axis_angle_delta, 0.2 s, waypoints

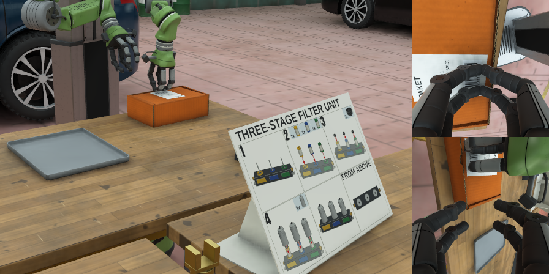R 236 -152 177, 66 -19 -73, 70 -21 68, 40, tips 18 -28 146, 18 28 147, -18 28 147, -18 -28 147. L 323 -84 89, -14 3 -99, -95 29 15, 0, tips 18 6 142, 18 -3 142, -18 -4 142, -18 5 142. Base. Camera 1522 -1650 602, -51 80 -33, 84 55 3

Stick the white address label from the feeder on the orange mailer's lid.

right position: 0.1 0.0 0.0; thumb: 0.0 0.0 0.0; index: 0.0 0.0 0.0; middle: 0.0 0.1 0.0; ring: 0.0 0.0 0.0
left position: 0.1 0.0 -0.3; thumb: 0.0 -0.5 -0.3; index: 0.0 0.9 -0.5; middle: 0.0 0.9 -0.5; ring: 0.0 -0.9 -0.5
base: 0.0 0.0 0.0
